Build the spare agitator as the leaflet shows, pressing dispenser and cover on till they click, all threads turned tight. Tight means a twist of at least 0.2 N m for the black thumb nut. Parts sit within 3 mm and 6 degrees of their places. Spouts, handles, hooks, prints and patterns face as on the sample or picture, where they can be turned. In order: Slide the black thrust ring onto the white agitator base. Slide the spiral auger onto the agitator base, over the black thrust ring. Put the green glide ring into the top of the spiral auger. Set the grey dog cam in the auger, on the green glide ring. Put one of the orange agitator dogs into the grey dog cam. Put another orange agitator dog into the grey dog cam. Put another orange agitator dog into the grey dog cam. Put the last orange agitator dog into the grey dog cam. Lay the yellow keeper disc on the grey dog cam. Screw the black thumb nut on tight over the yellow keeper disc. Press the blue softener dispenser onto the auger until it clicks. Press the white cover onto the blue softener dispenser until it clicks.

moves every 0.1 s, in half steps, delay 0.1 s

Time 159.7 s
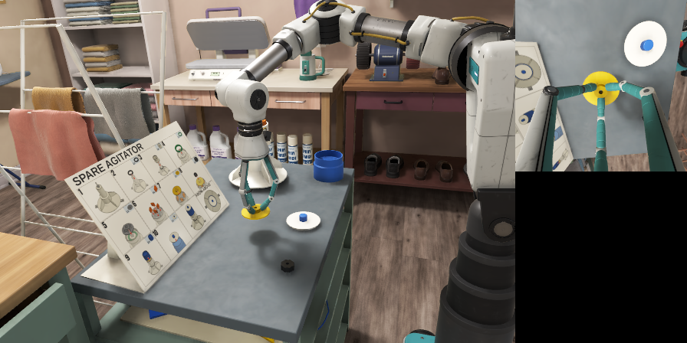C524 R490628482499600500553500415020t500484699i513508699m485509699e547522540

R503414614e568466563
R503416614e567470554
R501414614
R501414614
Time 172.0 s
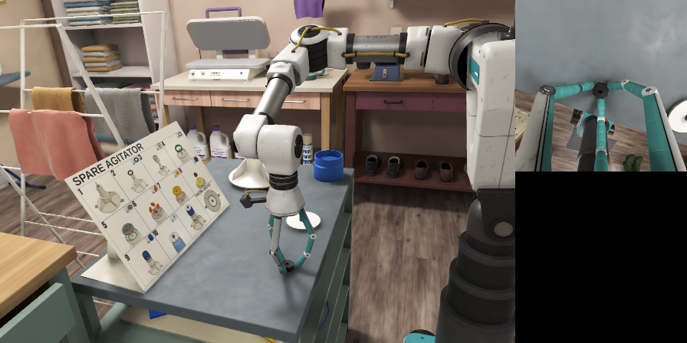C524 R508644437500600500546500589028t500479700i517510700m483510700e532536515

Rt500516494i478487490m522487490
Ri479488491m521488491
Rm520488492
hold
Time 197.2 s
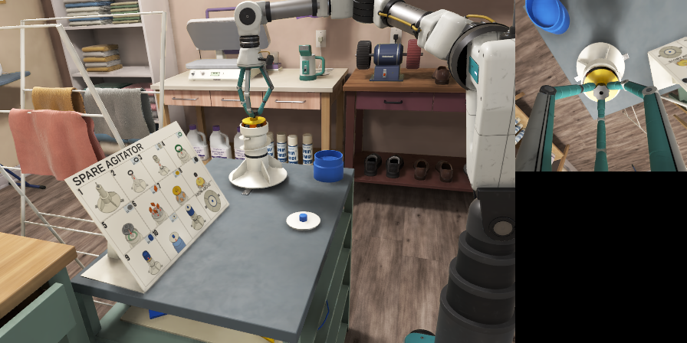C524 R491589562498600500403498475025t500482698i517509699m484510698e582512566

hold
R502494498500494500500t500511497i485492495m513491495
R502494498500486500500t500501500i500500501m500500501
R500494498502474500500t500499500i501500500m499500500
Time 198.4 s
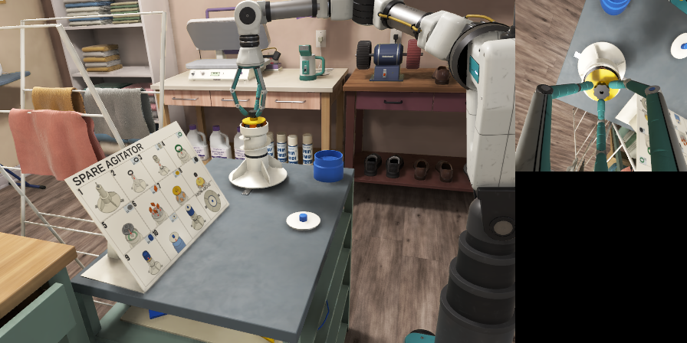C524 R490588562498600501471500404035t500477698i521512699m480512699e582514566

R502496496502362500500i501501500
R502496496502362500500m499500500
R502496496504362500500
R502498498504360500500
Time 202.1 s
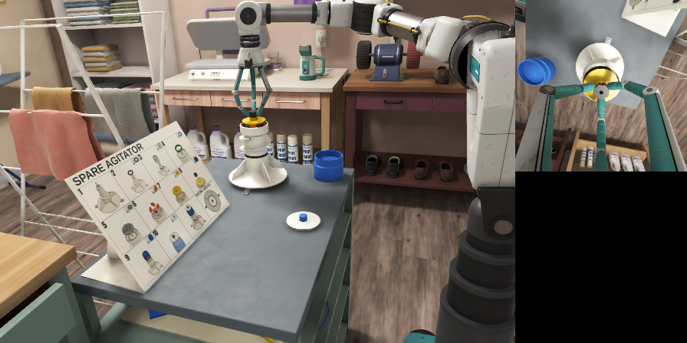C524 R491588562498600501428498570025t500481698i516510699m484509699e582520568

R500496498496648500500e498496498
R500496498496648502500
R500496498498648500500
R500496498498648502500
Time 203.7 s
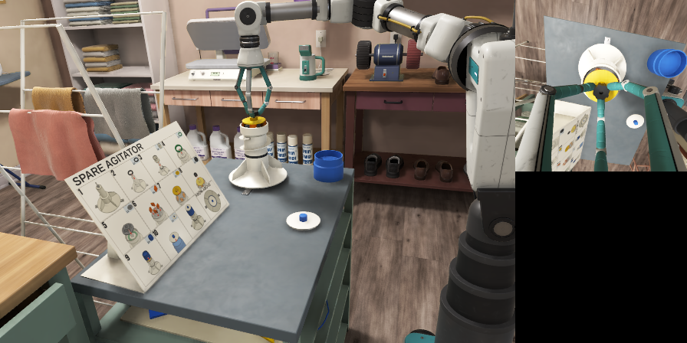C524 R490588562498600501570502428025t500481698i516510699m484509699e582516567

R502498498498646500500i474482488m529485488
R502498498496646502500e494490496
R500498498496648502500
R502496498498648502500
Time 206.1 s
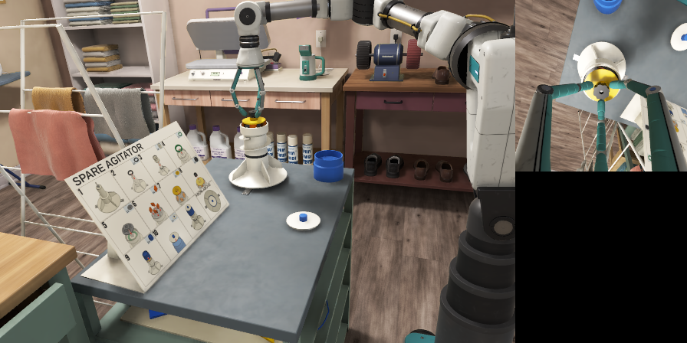C524 R490589562498600501462500408036t500476699i521513699m479513699e582514566

R502498498502362498500t500499501
R500496498504362498500t500499501
R502496498504362500500
R502496496504360500500
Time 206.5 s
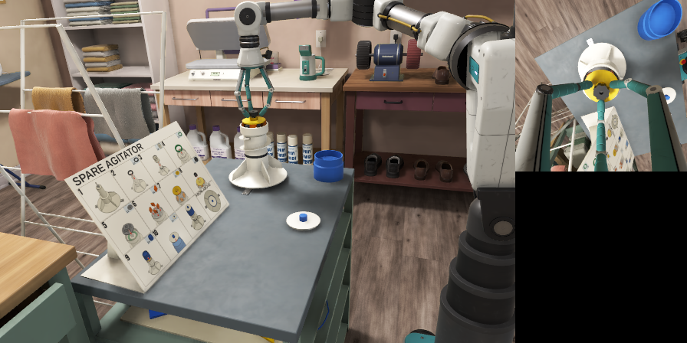C524 R490589562498600501537501407038t500474700i522513699m478513699e582515567

R502498496502360500500
R502498496504360498500
R500498498504362498500
R500496498504362500500e498504500
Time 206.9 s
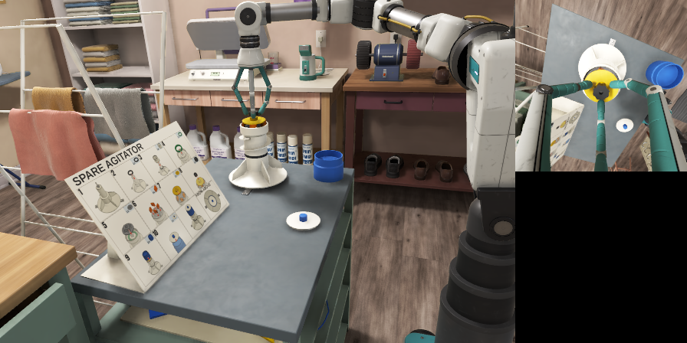C524 R490589562498600501595502468038t500474700i522513699m478513699e581517567

R502496498502362500500
R502496496502362500500
R502498496502360498500
R500498496504360498500
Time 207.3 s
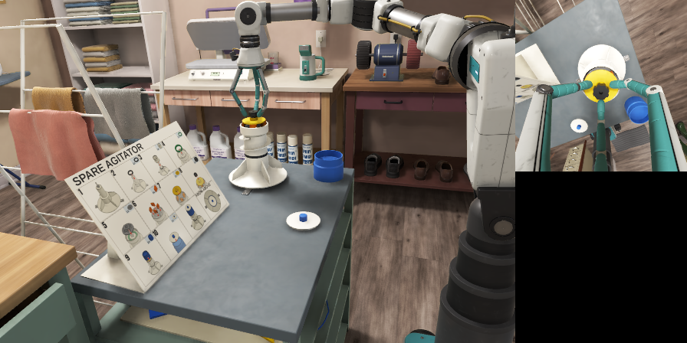C524 R490588562498600500590502543038t500474700i522513699m478513699e582518567

R502498498504360498500
R502496496504362500500
R502496498502362500500e502506502
R502498498502362500500
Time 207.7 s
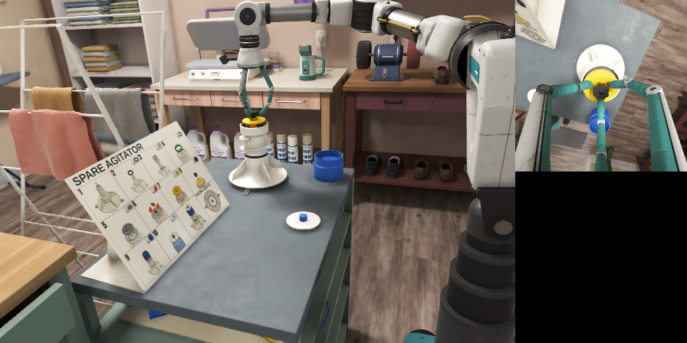C524 R491589562498600501535500594038t500474700i522513699m478513699e581520568

R500498498502362498500
R500496496504360498500
R502496496504360500500
R502496496504360500500
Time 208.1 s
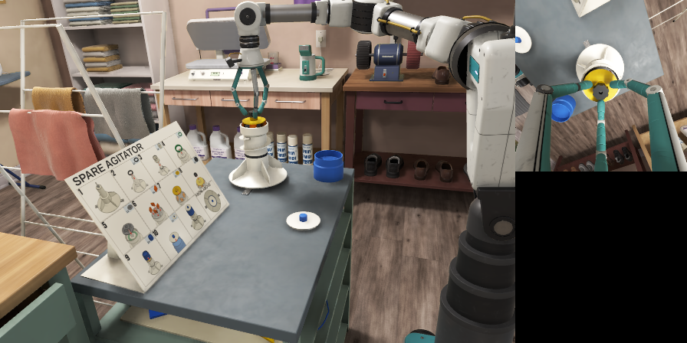C524 R490589562498600501459498591038t500474700i522513699m478513699e581520568

R502496498502362500500e500508502
R502498498502376498500t500505500i496498500m504498500
R500498498502402498500
R502496496502436498500t500505500
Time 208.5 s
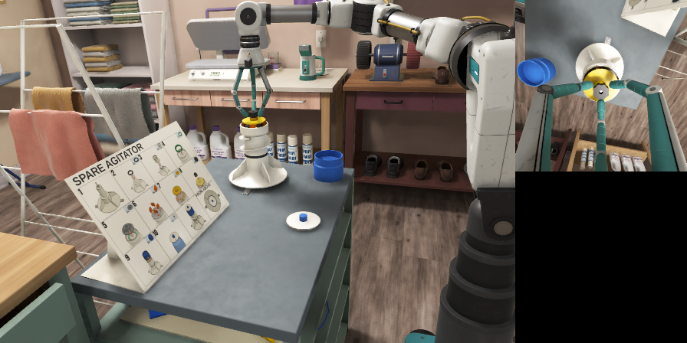C524 R490589562498600500410498543031t500478700i519511699m481511699e581521568

R502496496502466500500t500501500i496498500m503498500
Rm504498500
Rt500505499i496497499m504498499
Rt500514496i486491495m514492495
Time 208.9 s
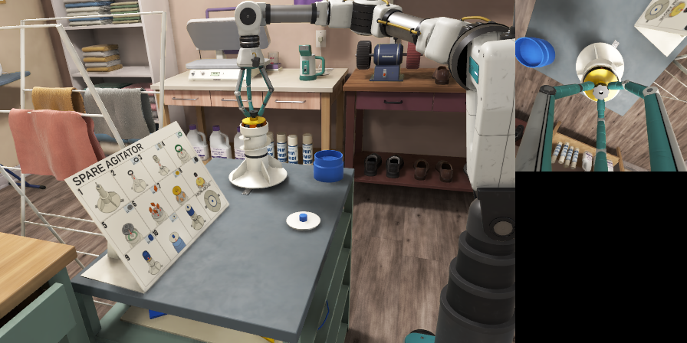C524 R490589562498600501404498529029t500479700i517511700m482510700e581521568

Rt500522492i476485489m525486489
Rt500524491i472483487m528483487
hold
R500496498500524500500
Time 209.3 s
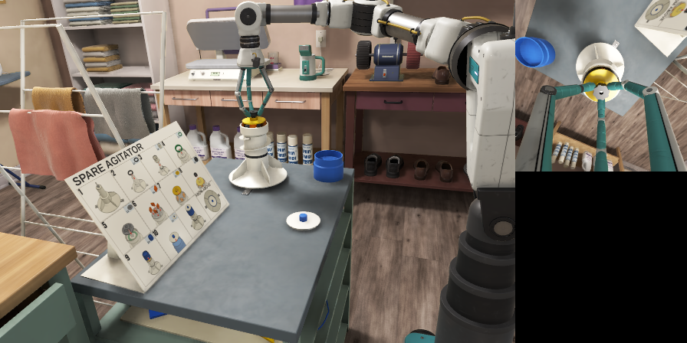C524 R491589562498600501404498529025t500482699i516510699m484510699e581521568

R500496498498568500500
R500496498498610502500e496496500
R500496498498634502500
R500496498498644502500
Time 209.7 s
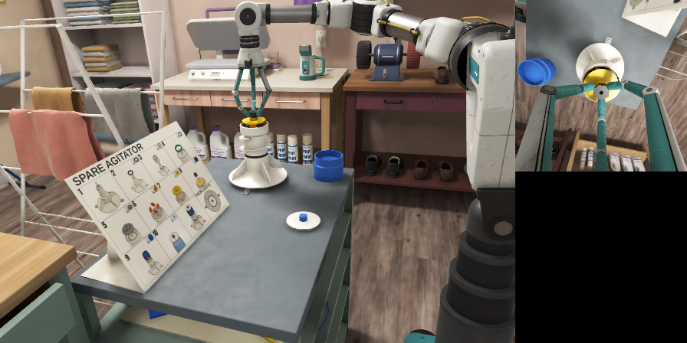C524 R491589562498600501428498570025t500481699i517509699m484510698e581521568

R500496498498646502500
R500496498496648502500i472486488m526483489e498494500
R500496498496648502500
R500496498496648502500
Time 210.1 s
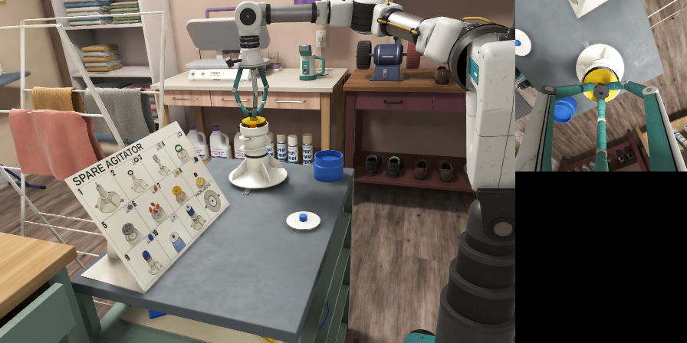C524 R490589562498600500501500600025t500481699i516510699m484510699e581520568

R502498498498648502500
R502496498498646500500
R502496498498646500500e498494496
R502496498498648502500
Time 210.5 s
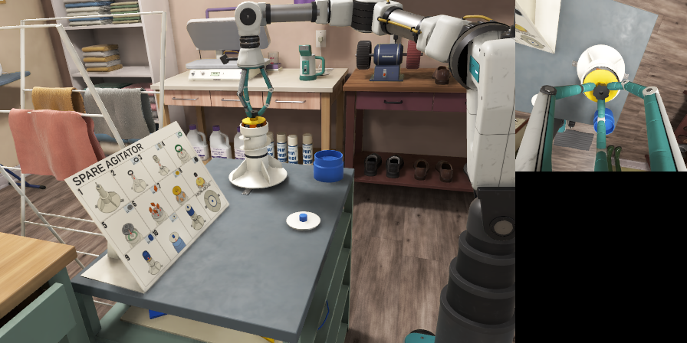C524 R490589562498600501574501568025t500481699i516510699m484510699e581519568

R502496498498648502500t500522492i472485488m526482488
R502496498498648502500
R502496498496648502500e500494498
R502496498498648502500
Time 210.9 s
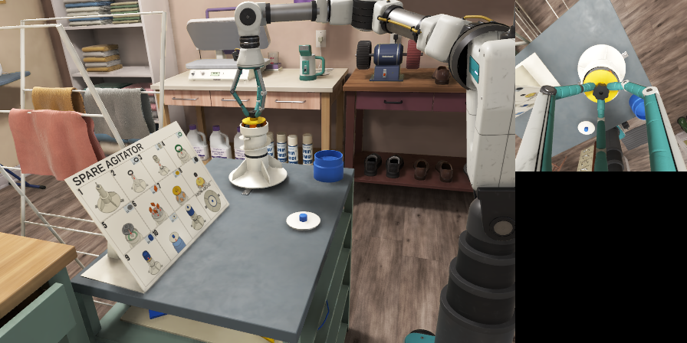C524 R490589562498600501600502492025t500481699i516510699m483509699e582518567

R502496498498648502500
R500496498498646502500
R500496498496646502500
R500496498496646502500e496490496
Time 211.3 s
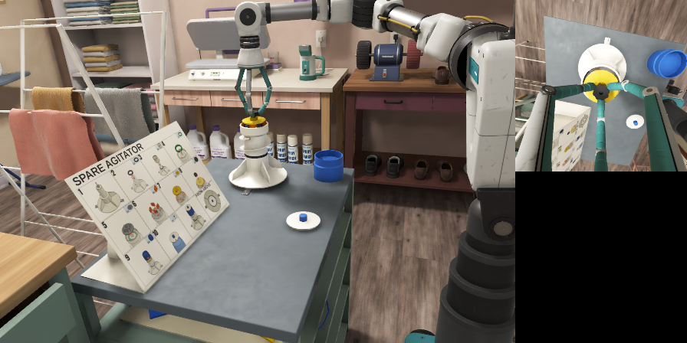C524 R490589562498600501563502422025t500482699i516510699m483510699e582517567

R502496496498648502500
R502496496498648500500
R500496496498648502500
R500496498498648502500
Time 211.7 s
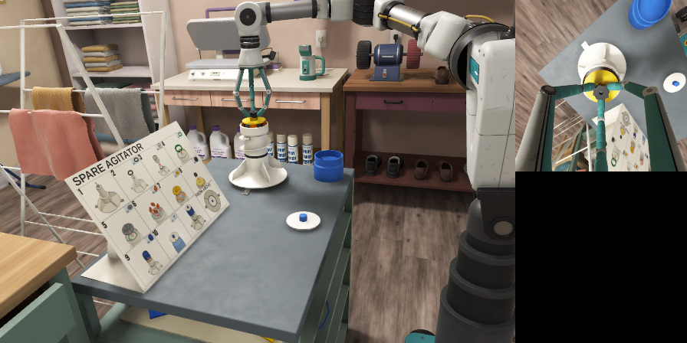C524 R491589562498600501486500401025t500482699i516510699m484510699e582514567

R500496498498648502500
R500496498498648502500
R500496498496648502500e496490496
R500496498498622502500
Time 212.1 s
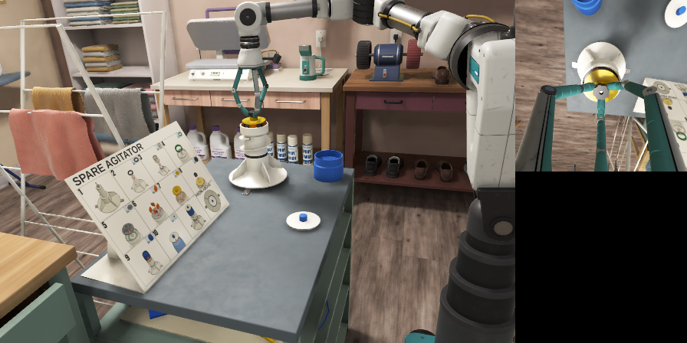C524 R491589562498600501418499443025t500482699i516510699m484510699e582513566

R500496498498580500500
hold
R500496498500512500500
hold
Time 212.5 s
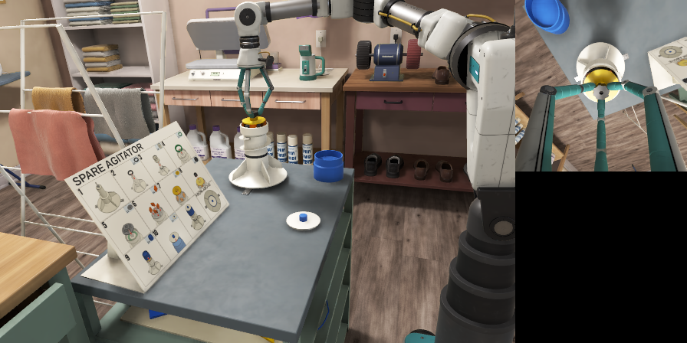C524 R491589562498600500403499475025t500481699i516510699m484510699e582512566

hold
R500496498500494500500t500516495i478488492m520487492
R500494498500486500500t500506499i493496498m507495498
R500494498502472500500t500499500i501500500m499500500
R500496498502456500500t500499500i501501500m499501500
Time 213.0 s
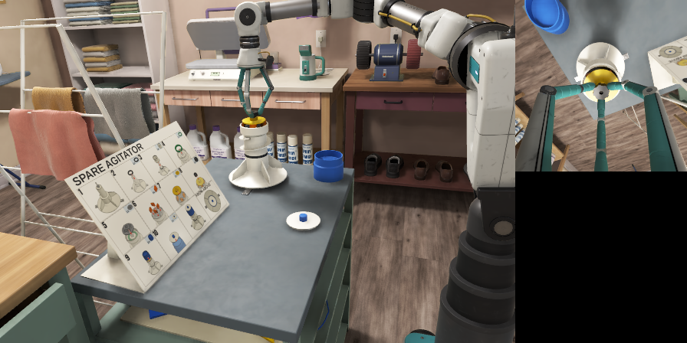C524 R490589562498600500404498471027t500480699i517510699m483510699e582512566

R502496496502426500500t500499500i501501500m498501500
R502496496502398500500t500499500i501501500m498501500
R502496498502376500500t500498499i502501499m498501499
R502498498504366500500t500498499m498501500
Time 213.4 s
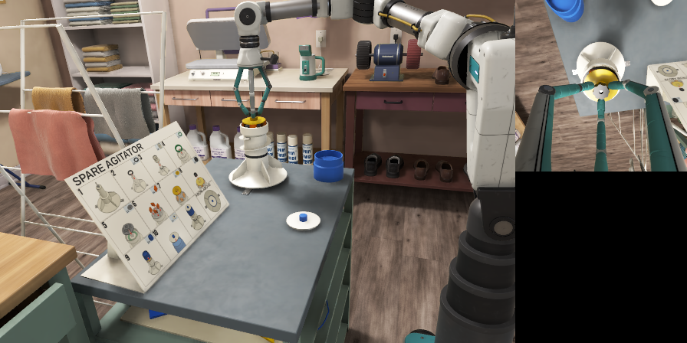C524 R490589562498600500424499435032t500478699i519512699m481511699e582514566

R502498496504362498500t500498500i502501500m498501500e498512502
R502498496504360498500t500498501i502501501m498501501
R500496496504360498500
R500496498504362500500
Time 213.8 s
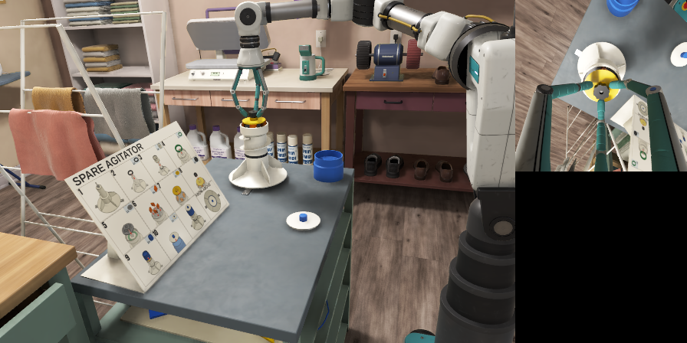C524 R490589562498600501490500400037t500475699i522513699m479512699e581515567

R502498498502362500500e500508502
R502498498502362500500
R502498496504362498500
R502496496504362498500
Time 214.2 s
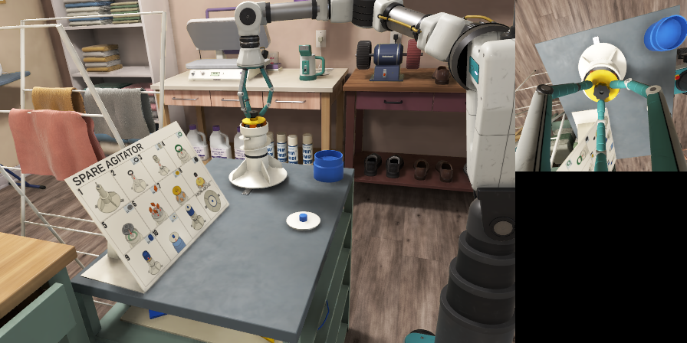C524 R490589562498600500554501416038t500475700i522513700m478513699e582516567

R502498496504362498500
R502496498502360500500
R502496498502360500500e502506502
R502496498502360500500
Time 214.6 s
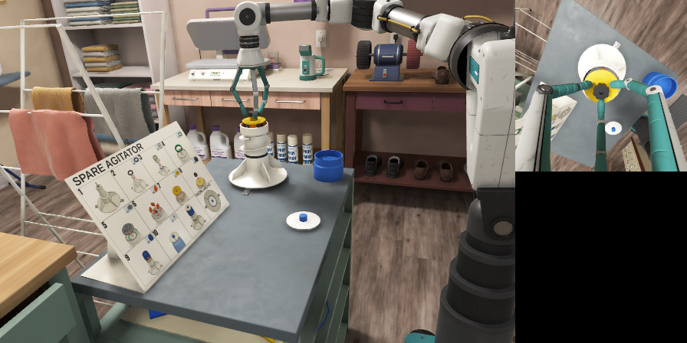C524 R490589562498600500599502487038t500475700i522513700m478513699e581518567

R502498496504362500500
R500498496504362500500
R500498498504362500500
R500496498504362498500
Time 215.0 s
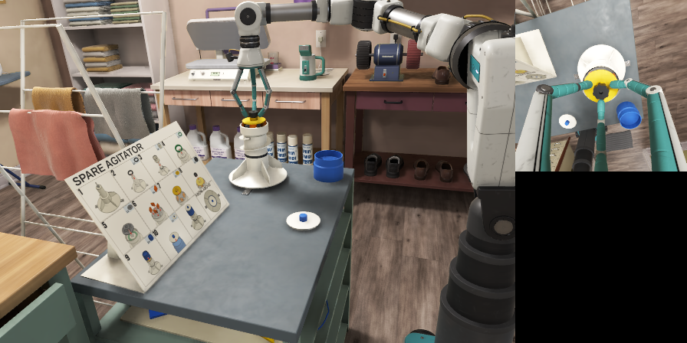C524 R490589562498600501580501560038t500475700i522513700m478513699e582519568

R502496496504362498500
R502498496502362498500e498506500
R502498496502360498500
R502496498502360500500
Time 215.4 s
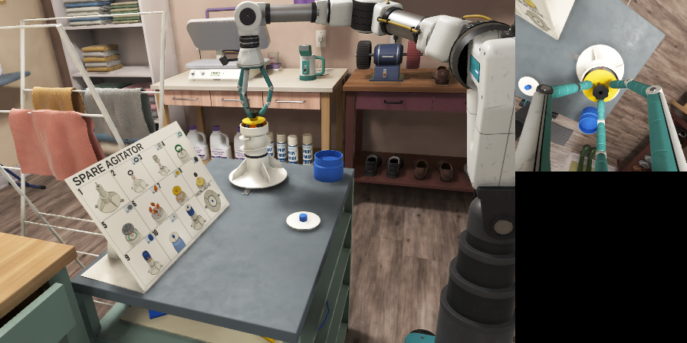C524 R490589562498600501516500599038t500475700i522513700m478513699e581520568

R500496498502360500500
R500496498502362500500
R500496496504362498500
R502498496504366498500t500503500i498498500m502499500
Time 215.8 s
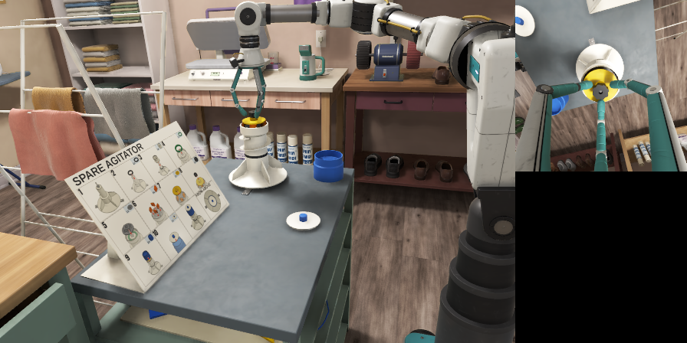C524 R490589562498600500450499587038t500475700i522513700m478513699e581521568

R502498496504388500500t500505500i496497500m504498500
R502498498502418500500t500505500i496497500m504498500
R502496498500452500500t500505500i496498500m504498500e500500500
Rt500502500i498499500m501499500
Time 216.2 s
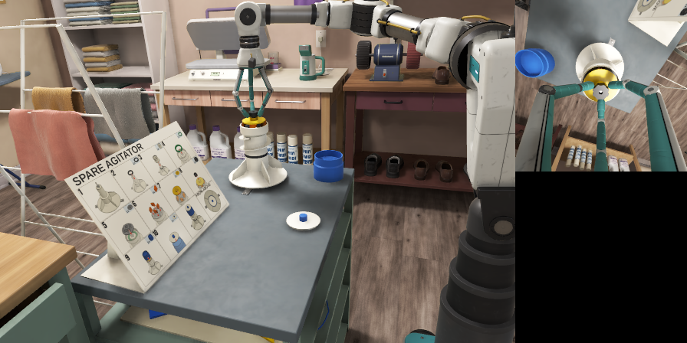C524 R490589562498600501406498535030t500479700i518510700m482511699e581522568

Rt500510497i488493496m511493496
Rt500518493i477487491m522487491
Rt500524491i471483487m529484487
Rm527484488
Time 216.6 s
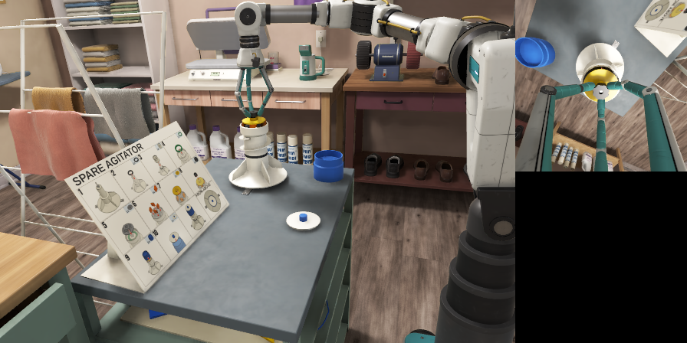C524 R490589562498600500404498529025t500481699i516509699m484510699e581521568

R500496498500522500500t500522492
R500496498500562500500
R502496498500602500500
R502496498498626502500
